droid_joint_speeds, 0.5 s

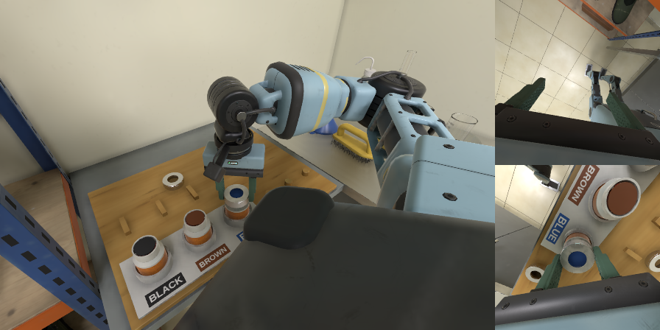R joints 107 79 -78 133 -86 96 116, 349 -342 91, 0 0 -100, 88 47 0, 54. L joints 43 126 12 130 -41 92 -142, 261 345 294, 0 0 -100, 0 -100 0, 110. Torso joints 443. Base. Head -56 40. Camera 140 -70 456, 43 -64 -64, -83 -55 0

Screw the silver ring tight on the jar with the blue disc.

[0.21, 0.01, -0.16, 0.01, 0.05, 0.00, 1.41, 0.37, 0.04, 0.00, 0.01, -0.01, 0.02, 0.03, -0.01, 0.00, -0.007, 0.000, 0.000, 0.000, 0.00, 0.00]
